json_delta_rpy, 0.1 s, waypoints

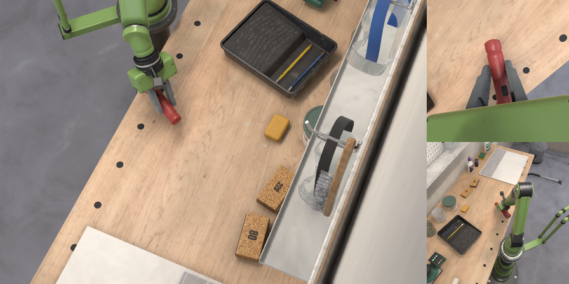R 332 -59 68, 46 9 -89, 24 -97 3, 29. Camera 1198 -248 1611, -42 15 -89, 36 93 -1

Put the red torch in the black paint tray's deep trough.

{"arm": {"position": {"x": -4.1, "y": 44.5, "z": 30.0}, "rotation": {"roll": 0.2, "pitch": -1.0, "yaw": 11.5}, "grip": 0.00}}
